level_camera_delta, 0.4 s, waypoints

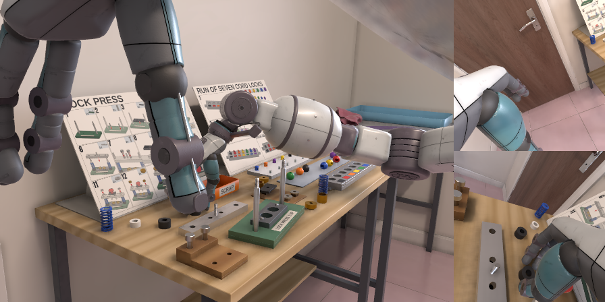R -70 363 923, 0 100 0, -93 1 -38, 27, tips 21 34 153, 34 81 155, 9 82 154. L -86 81 269, 0 100 0, 88 0 -47, 119, tips 22 14 152, 30 -130 154, 6 -130 154. Base. Camera 387, 0 24 97, 100 -2 0

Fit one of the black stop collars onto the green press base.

R500502500500500500478t500507499i500494500m500495500 L500500500 B500500500
